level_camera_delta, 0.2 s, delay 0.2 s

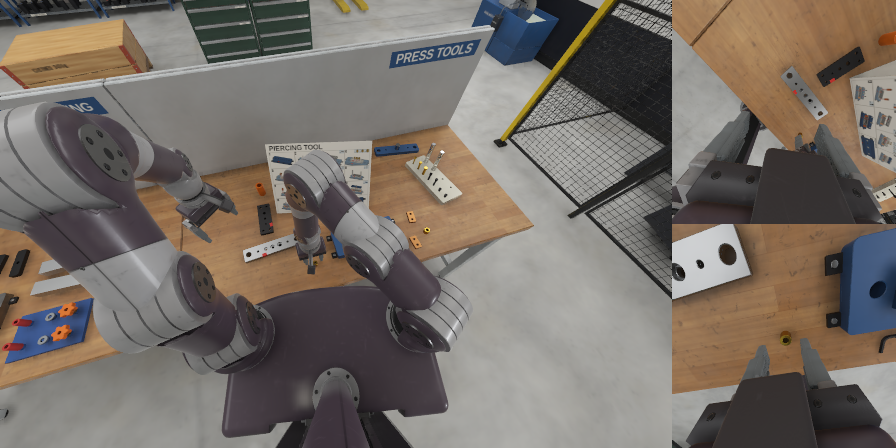R -84 800 314, 0 100 1, 96 0 29, 46. L -331 551 321, 0 100 1, 50 0 86, 94. Base. Camera 863, 0 86 50, 100 0 0

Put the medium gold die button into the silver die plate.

R503532499500500500500 L500500500 B500500500
